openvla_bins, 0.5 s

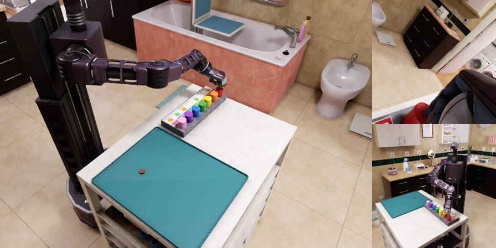R 162 -178 1303, 17 73 66, 98 -9 -15, 0, tips 18 37 68, 14 40 105, 5 37 62, -8 34 55, -19 33 50. Base. Camera 823, 1 -74 -67

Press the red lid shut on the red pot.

126 132 130 128 128 128 0 128 128 128 128 128 128 128 128 128 128 128 128 128 128 128 128 128 128
